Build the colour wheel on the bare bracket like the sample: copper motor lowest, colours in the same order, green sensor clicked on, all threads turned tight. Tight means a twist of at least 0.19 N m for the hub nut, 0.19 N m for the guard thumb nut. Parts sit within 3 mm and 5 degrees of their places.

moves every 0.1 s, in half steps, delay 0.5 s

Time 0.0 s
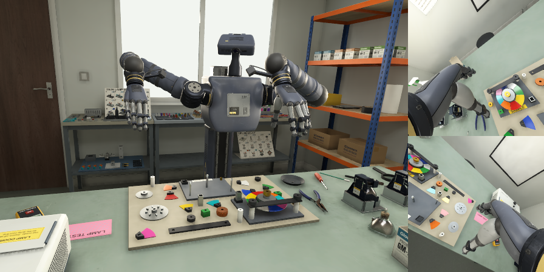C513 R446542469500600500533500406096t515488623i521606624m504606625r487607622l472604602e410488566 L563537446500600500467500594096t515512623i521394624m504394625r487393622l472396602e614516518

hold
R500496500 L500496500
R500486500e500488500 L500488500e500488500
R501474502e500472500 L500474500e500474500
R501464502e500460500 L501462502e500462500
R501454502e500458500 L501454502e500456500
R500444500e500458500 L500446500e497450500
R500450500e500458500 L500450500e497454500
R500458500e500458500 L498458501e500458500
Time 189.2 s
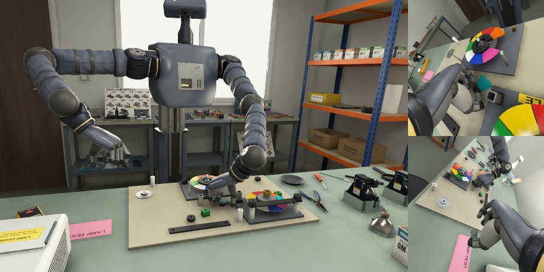C513 R433568427500600500599500516019t517523606i517571608m506543574r490540566l479539559e360493474 L517605446500600500588500452017t517476606i517430608m507456574r490460566l479461559e546527502

hold
hold
hold
hold
hold
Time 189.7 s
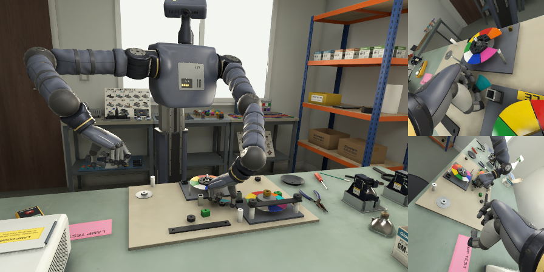C513 R433568427500600500599500516019t517523606i517571608m506543574r490540566l479539559e360493474 L518606447500600500584500446017t517476606i517430608m507456574r490460566l479461559e542527501

Lt500496501i500505500
Li501505500
Lt501496500i501505500
Li501505500
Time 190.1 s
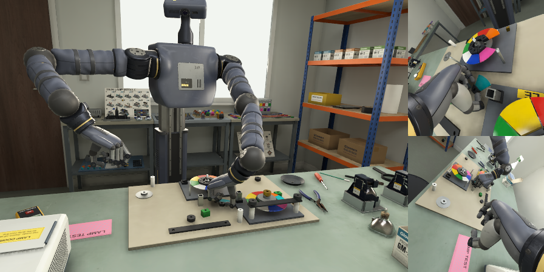C513 R433568427500600500599500516019t517523606i517571608m506543574r490540566l479539559e360493474 L518606447500600500584500445017t517476606i517430608m507456574r490460566l479461559e541527501

L501500502t500502499i500501499
Lt499501499i500502498m500500499r500499499l500500499
Lm500500497r500500497l500500498
Lt500498500i501503499
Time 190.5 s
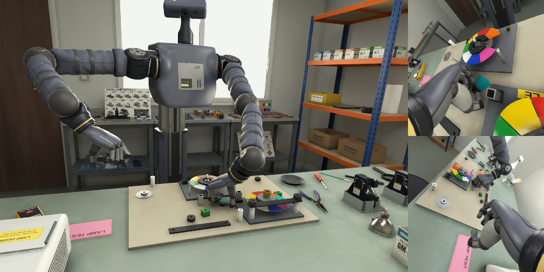C513 R433568427500600500599500516019t517523606i517571608m506543574r490540566l479539559e360493474 L518606447500600500584500445012t517473607i517434608m507456574r490460566l479461559e541527501

Lm500500497r500500497l501500497
Lm500500498
Lm500500498
Lr499499499l500499499
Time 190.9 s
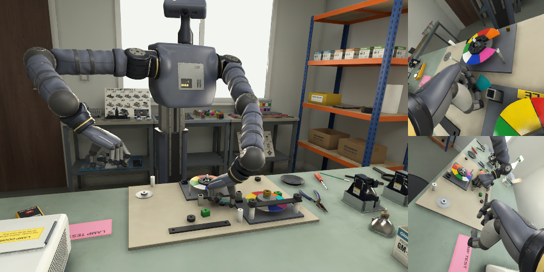C513 R433568427500600500599500516019t517523606i517571608m506543574r490540566l479539559e360493474 L518606447500600500584500445013t517473606i518435608m507456573r490460565l478461559e542527501

hold
Li500503499
Li500501500r501500500l500501500
Lt500501500i500499500r501501501
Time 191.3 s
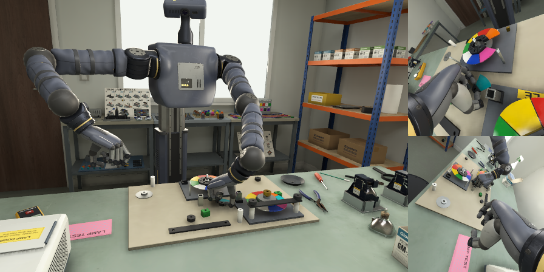C513 R433568427500600500599500516019t517523606i517571608m506543574r490540566l479539559e360493474 L518606447500600500584500445012t517472606i518435608m507456569r490460562l479460556e542527501

Lt500503500i500498500
Lt500504500i500496500
hold
Lm500500502r500500501l501500501
Lm500500503r499500502l500500502
L500498500500502500500m500500504l500500503
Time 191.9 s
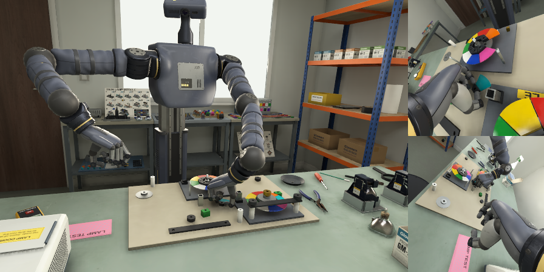C513 R433568427500600500599500516019t517523606i517571608m506543574r490540566l479539559e360493474 L518606447500600500584500445012t517472606i518435608m507456569r491459562l478460555e542527501

L498496501500510500500m500500503r500500502l500500502
L500496503500518500500m500500502r500500502l500500502
L500498503500514500500
L498502501m500500501
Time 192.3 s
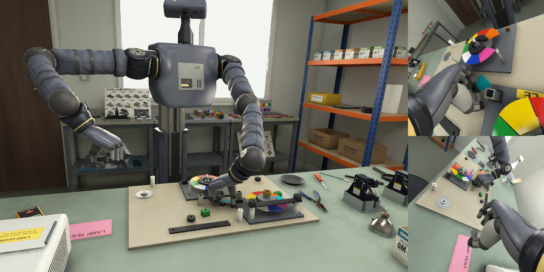C513 R433568427500600500599500516019t517523606i517571608m506543574r490540566l479539559e360493474 L518606447500600500584500445017t517476606i518431608m507456570r491460563l479461556e542527501

hold
hold
hold
Lt500495500i500506500
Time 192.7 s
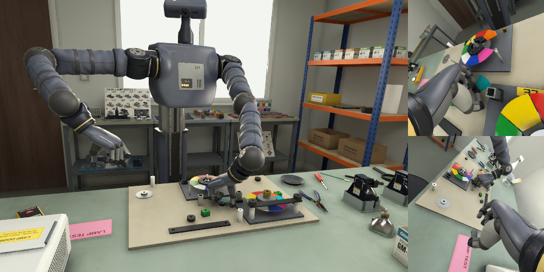C513 R433568427500600500599500516019t517523606i517571608m506543574r490540566l479539559e360493474 L518605447500600500579500439018t517476606i518431608m507456573r490460565l479461559e536526500

hold
hold
Lt500501500i501502499
Lt500500499i501503498m500500498r500500499l501500499
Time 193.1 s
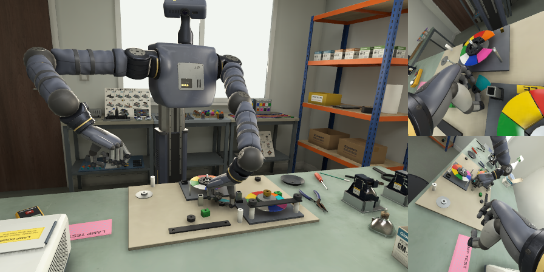C513 R433568427500600500599500516019t517523606i517571608m506543574r490540566l479539559e360493474 L518606447500600500578500438018t517476606i518431608m507456574r490460566l478461559e534525499

Lm500500497r500500498l501500498
Lr500500497l501500497
Lm500500497
Lr500499498l500499498
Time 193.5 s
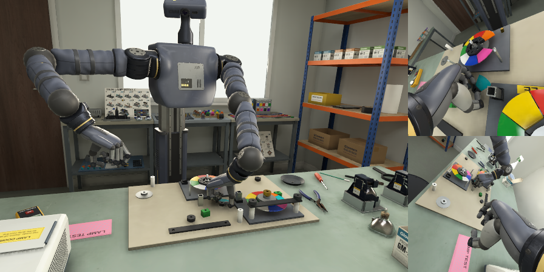C513 R433568427500600500599500516019t517523606i517571608m506543574r490540566l479539559e360493474 L517606447500600500578500438013t517473607i517434609m507456574r490460566l478461559e534525499

Lm500500498r500499498
hold
hold
Li500501499
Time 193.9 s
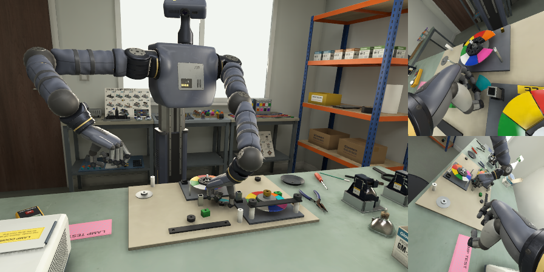C513 R433568427500600500599500516019t517523606i517571608m506543574r490540566l479539559e360493474 L517606447500600500578500438013t517473606i518434608m507456571r490460563l479461557e534525499

Li500501500r500500501
Lt500502500i500498500
Lt500503500i500497500
hold
Lt500501500
Li500499499m500500502r500500502l500500502
Lm500500504
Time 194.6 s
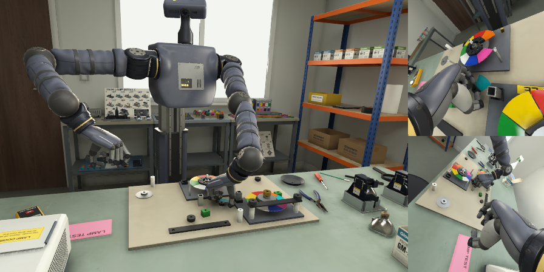C513 R433568427500600500599500516019t517523606i517571608m506543574r490540566l479539559e360493474 L517606447500600500578500438013t517473606i517434608m507456569r490459562l479460555e534525499

hold
Lm500500503r500500502l500500502
hold
hold
L501498502500498500500r500500501l500501501
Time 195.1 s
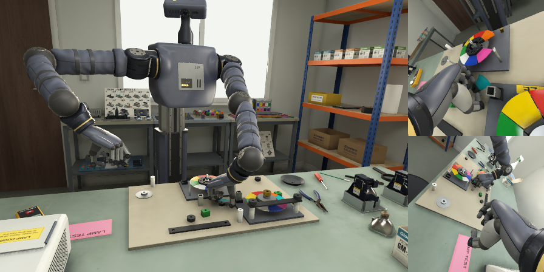C513 R433568427500600500599500516019t517523606i517571608m506543574r490540566l479539559e360493474 L518606447500600500578500438017t517476606i517431608m507456571r490459563l479460557e534525499

L500494503500496500500
L502496503500496500500
L501500502
hold
hold
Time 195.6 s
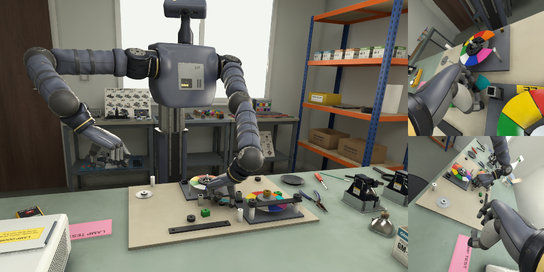C513 R433568427500600500599500516019t517523606i517571608m506543574r490540566l479539559e360493474 L518605447500600500578500438017t517476606i517431607m507456574r490459565l478460559e534525499

hold
hold
L501502502
hold
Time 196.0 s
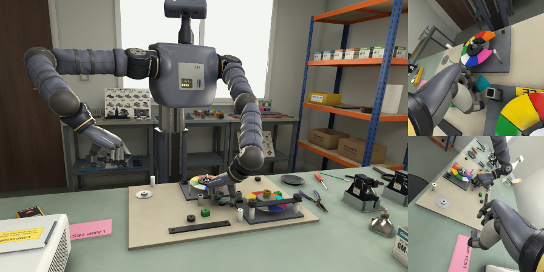C513 R433568427500600500599500516019t517523606i517571608m506543574r490540566l479539559e360493474 L518605448500600500580500440017t517476606i517431607m507456574r490459566l478461560e540526501

hold
hold
Lt500495500i500505500
hold
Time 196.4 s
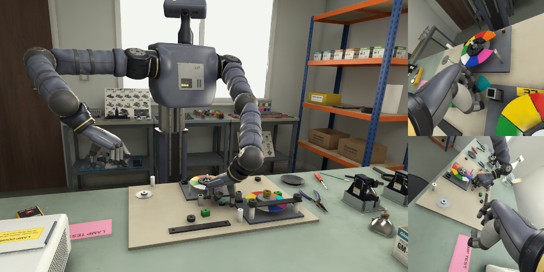C513 R433568427500600500599500516019t517523606i517571608m506543574r490540566l479539559e360493474 L518605448500600500580500440017t517476606i517431607m507456574r490459566l478461560e540526500

hold
Li501505500
Lt499502500i500501500
Lt500501500i500501499m500500498r500500498l501500498
Lt500499499i500502499m500500497r500500497
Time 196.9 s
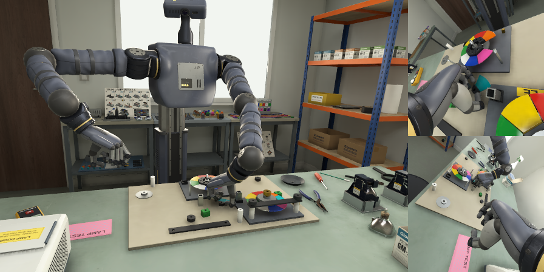C513 R433568427500600500599500516019t517523606i517571608m506543574r490540566l479539559e360493474 L518605448500600500580500440014t517474606i517433607m507456574r490459566l478461560e540526501

Lm500500497l501500497
Lm500500497r500500497
Lt500499500i500502500l500499498
hold
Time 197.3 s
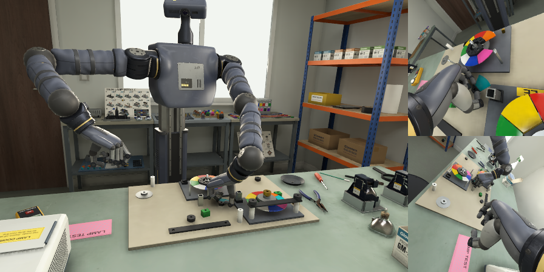C513 R433568427500600500599500516019t517523606i517571608m506543574r490540566l479539559e360493474 L518605448500600500580500440011t517472606i518436608m507456574r490459566l478461560e540526501

Lt500496501i500504501m499500505r500500504l500500503
Ll500501504
Lt500506501i499491501m500501504l500501503
Lt500509500m500500501l500500501
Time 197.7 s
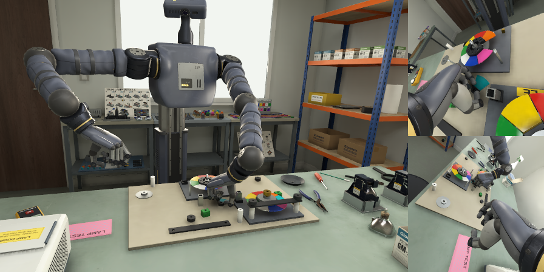C513 R433568427500600500599500516019t517523606i517571608m506543574r490540566l479539559e360493474 L518605448500600500580500440009t517471605i518438607m507456570r490460562l479461556e540526501

Li499490499
Lt500503500
hold
Lt500499500i500501500
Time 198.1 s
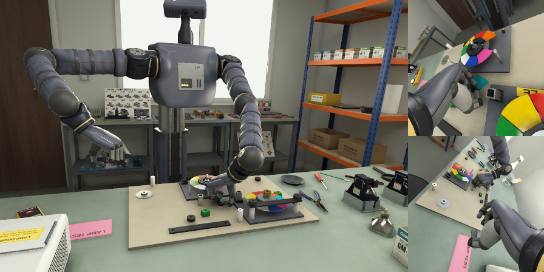C513 R433568427500600500599500516019t517523606i517571608m506543574r490540566l479539559e360493474 L518605448500600500580500440004t517468606i518441608m506457574r491460565l479461559e540526501

L499500498500496500500i500501500
L498498497500492500500
L498498497500488500500
L498498497500486500500
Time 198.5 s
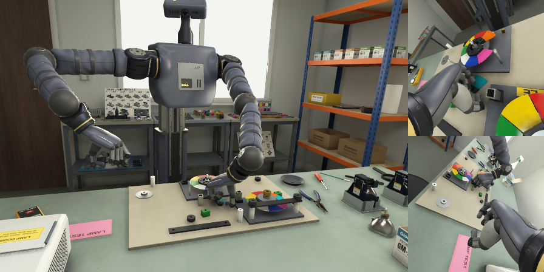C513 R433568427500600500599500516019t517523606i517571608m506543574r490540566l479539559e360493474 L518605448500600500580500440018t517477606i517430607m506457574r491460566l479461559e540526501

L497498500500490500500
L497500500
L500502500
hold
hold
